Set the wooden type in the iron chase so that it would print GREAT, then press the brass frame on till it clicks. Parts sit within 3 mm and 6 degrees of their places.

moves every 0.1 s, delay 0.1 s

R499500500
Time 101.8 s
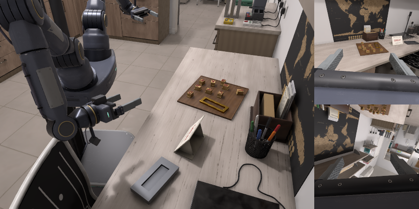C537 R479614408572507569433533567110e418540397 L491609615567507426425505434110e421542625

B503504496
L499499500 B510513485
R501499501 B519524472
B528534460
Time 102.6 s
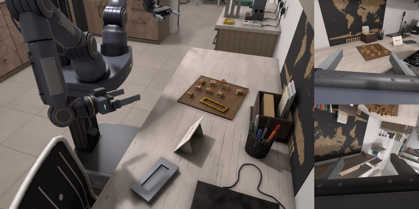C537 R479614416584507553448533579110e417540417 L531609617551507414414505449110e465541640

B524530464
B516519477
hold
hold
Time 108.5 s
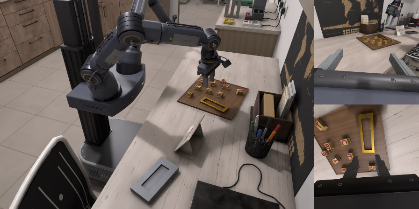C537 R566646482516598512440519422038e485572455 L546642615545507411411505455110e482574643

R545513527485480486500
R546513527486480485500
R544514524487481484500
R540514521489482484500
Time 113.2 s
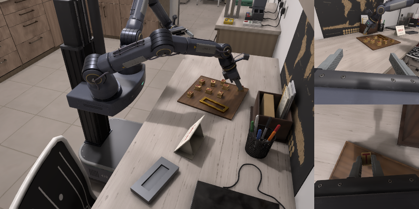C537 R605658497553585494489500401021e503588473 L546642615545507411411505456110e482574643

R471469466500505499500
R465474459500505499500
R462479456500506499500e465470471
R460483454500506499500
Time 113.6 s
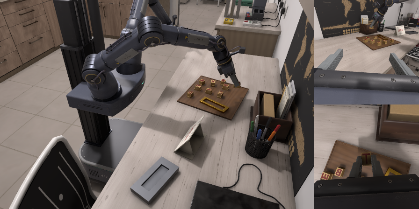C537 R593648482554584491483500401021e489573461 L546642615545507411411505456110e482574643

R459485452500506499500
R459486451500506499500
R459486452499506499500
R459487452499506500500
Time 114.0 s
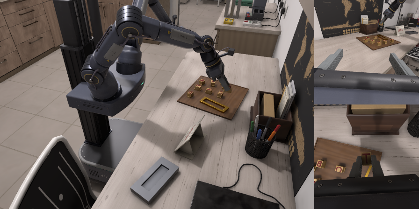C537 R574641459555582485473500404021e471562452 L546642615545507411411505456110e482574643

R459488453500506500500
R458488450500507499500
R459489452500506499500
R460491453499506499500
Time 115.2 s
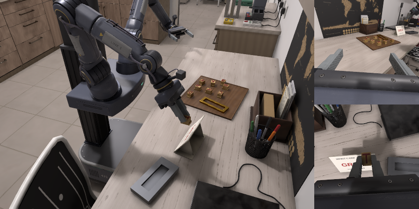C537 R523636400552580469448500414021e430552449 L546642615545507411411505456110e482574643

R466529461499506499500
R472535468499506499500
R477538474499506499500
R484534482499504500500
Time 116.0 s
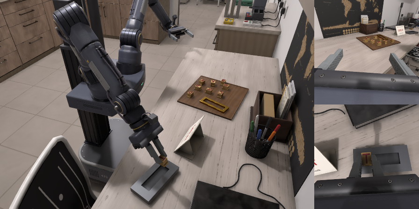C537 R506660379549578461438500422021e434559437 L546642615545507411411505456110e482574643

hold
hold
hold
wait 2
R500499501
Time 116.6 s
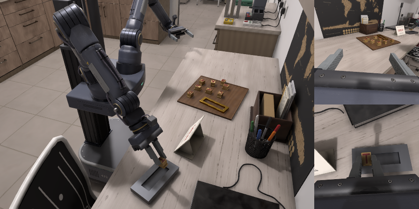C537 R505661379549578461438500422021e434560437 L546642615545507411411505456110e482574643

hold
R500500501
hold
hold
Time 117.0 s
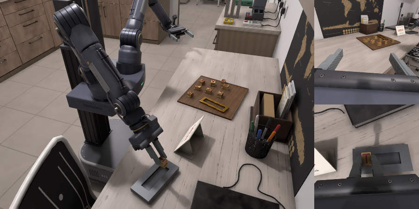C537 R506661380549578461438500422021e434559437 L546642615545507411411505456110e482574643

R500502499
R502506498
R502509499
R501509500500499500500
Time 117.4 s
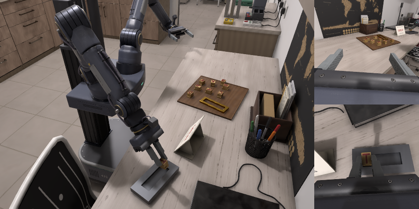C537 R507664379549578461438500422021e436561436 L546642615545507411411505456110e482574643

R499508501
R499507501500500500500
R499506501
R499504501
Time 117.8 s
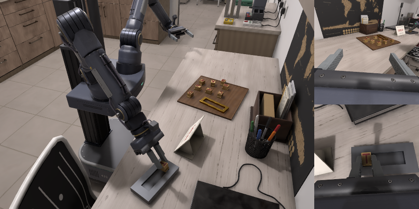C537 R507667380549578461438500422021e437562434 L546642615545507411411505456110e482574643

R499503501501500501500
R499503501502500503500
R500503500503500504500
R501503501504500505500
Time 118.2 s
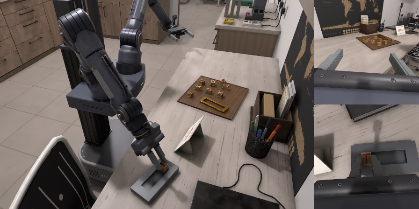C537 R507669380546581464438500421021e439562434 L546642615545507411411505456110e482574643

R501502501504500505500
R501501501503500504500
R501500501502500502500e499503498
R500500501
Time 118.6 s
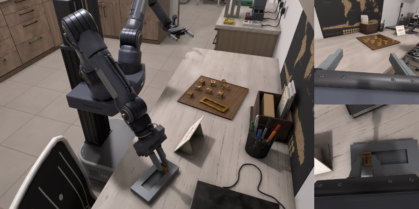C537 R507669380541585467438500422021e440563434 L546642615545507411411505456110e482574643

R500500501
hold
R500500501500500500521
hold
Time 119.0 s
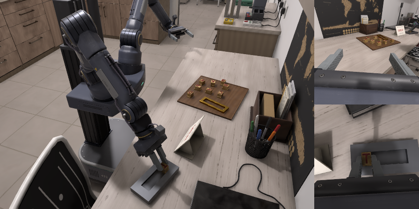C537 R507669380541585467437500422021e440563433 L546642615545507411411505456110e482574643

hold
hold
hold
hold
hold
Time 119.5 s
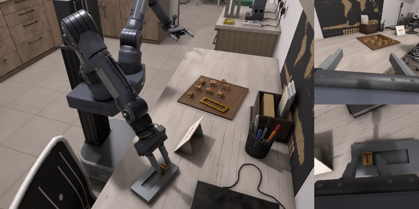C537 R507669380541585467438500422042e440563433 L546642615545507411411505456110e482574643

hold
hold
hold
R499500500
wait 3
R499498500
R499495500
R499489500500499500500
R500481501
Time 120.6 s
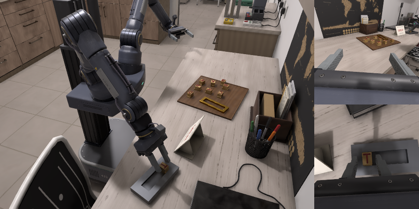C537 R507667380541585467438500421042e439563434 L546642615545507411411505456110e482574643

R501471505500499500500
R503463509500498500500
R506458516500497500500
R510457524501496500500
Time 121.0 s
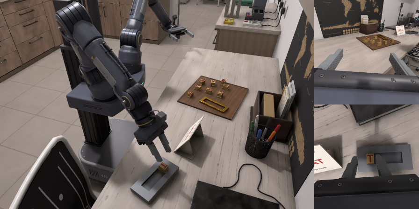C537 R509650385542585469441500419042e434557441 L546642615545507411411505456110e482574643

R514463534501496500500
R518471542500496500500
R521481549500495500500
R522490553501495500500
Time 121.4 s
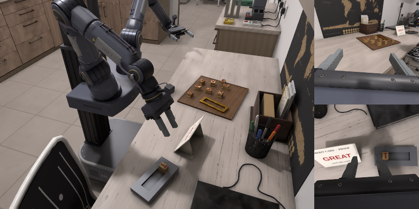C537 R518639405544585472447500415042e430552450 L546642615545507411411505456110e482574643

R523498555501496501500
R524502556500496501500
R525505557500495500500
R524506557501495500500
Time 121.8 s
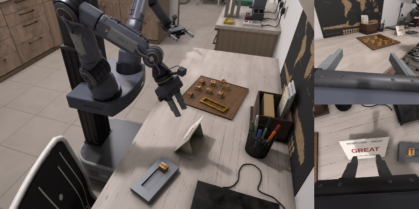C537 R529640429545586475452499412042e434552452 L546642615545507411411505456110e482574643

R523508557501496500500
R524508558501496500500
R524509558500495500500e532504500
R523509555500496500500
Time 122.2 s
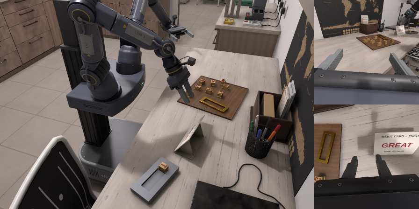C537 R540644454546586478458499409042e445553452 L546642615545507411411505456110e482574643

R524509556501496500500
R524509556501495500500
R523510557501495500500
R523510557500496500500
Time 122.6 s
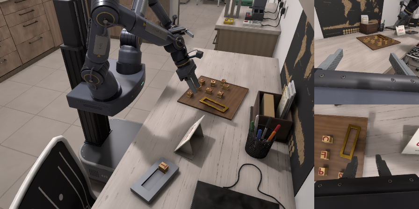C537 R550649479547587482464500407042e462556457 L546642615545507411411505456110e482574643

R523509556500496500500
R524510556501495500500
R524511555501495500500e537518525
R524513555500495500500e537521528
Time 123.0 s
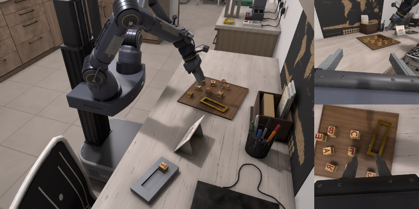C537 R561654503547587485470499404042e479562468 L546642615545507411411505456110e482574643

R524514550500496500500
R523514546501496500500
R519513535501497499500
R514511526500497499500
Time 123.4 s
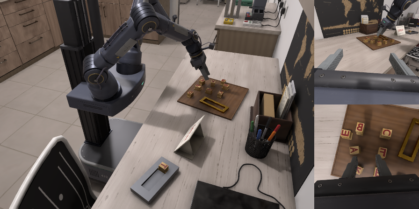C537 R570659520547587487475500403042e492571480 L546642615545507411411505456110e482574643

R508506515
R504503507
R501501502
hold
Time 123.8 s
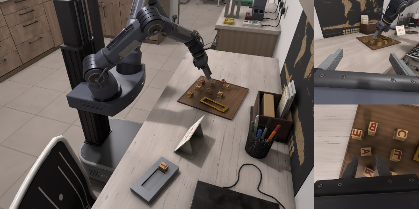C537 R573662525548587488476499403042e495574484 L546642615545507411411505456110e482574643

R499499500
hold
R500500499
R502503499
R504508498
R506514497
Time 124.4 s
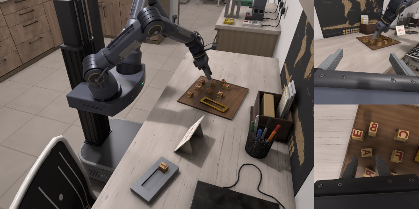C537 R574663525548587488476500403042e496575485 L546642615545507411411505456110e482574643

R508518497
R508515498501500500500
R505510498
R502505498
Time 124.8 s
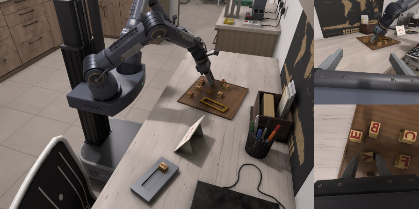C537 R578670524548587489476500403042e499579485 L546642615545507411411505456110e482574643

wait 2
R499499500500500500460
R499499500500500500460
R499499500500500500460
hold
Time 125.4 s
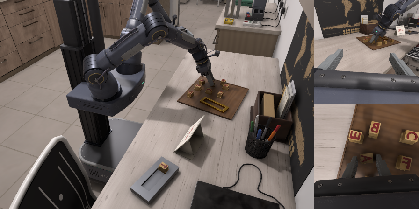C537 R578671524548587489476500403041e499580485 L546642615545507411411505456110e482574643

R499499499
R499499499500500500472
hold
hold
hold
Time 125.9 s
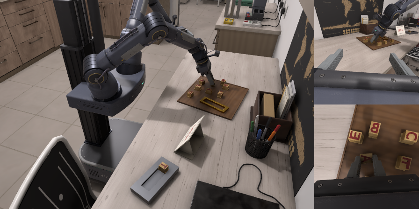C537 R578671524547587488476500403027e499580485 L546642615545507411411505456110e482574643

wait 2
R499497500
R499493499
R498486498500499500500
R496480494500498500500e494492489
R493474487500497500500e490487482
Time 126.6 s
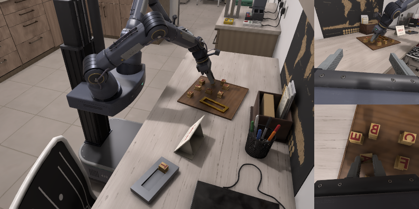C537 R577666523548587489478500402027e497577483 L546642615545507411411505456110e482574643

R490469480500496500500e484483476
R484469471499493501500
R480473462499491502500
R476477453499490502500
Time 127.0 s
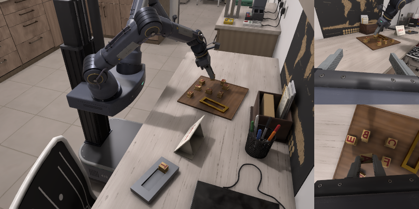C537 R573654513548588492486499401027e488569470 L546642615545507411411505456110e482574643

R474482449499490503500
R472486447499490503500
R472489446499489504500
R471490444499489504500e461496462
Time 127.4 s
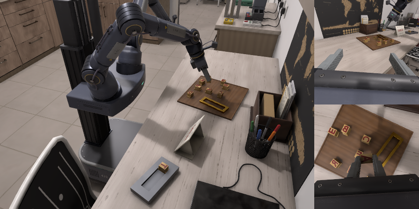C537 R560647488544590499503497400027e472563453 L546642615545507411411505456110e482574643

R471490444499489503500e461497466
R472491445499489503500e461497472
R472491446499489503500e462498479
R471492444499489502500e462499483
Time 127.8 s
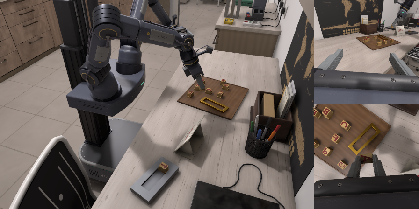C537 R550643468540591504518497402027e454562440 L546642615545507411411505456110e482574643

R472491444498489501500e463499486
R473492445498489501500
R472493444499489500500
R471493444499489499500
